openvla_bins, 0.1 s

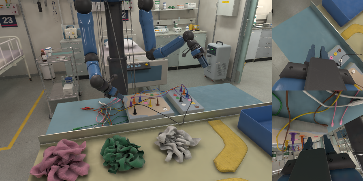R -111 39 1196, 49 40 78, -75 -25 61, 40. L 459 -167 1209, 51 86 1, -59 36 -72, 21. Base. Camera 630, -3 -91 -42

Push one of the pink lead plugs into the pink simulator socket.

125 125 137 128 128 128 109 128 128 128 128 128 128 57 128 128 128
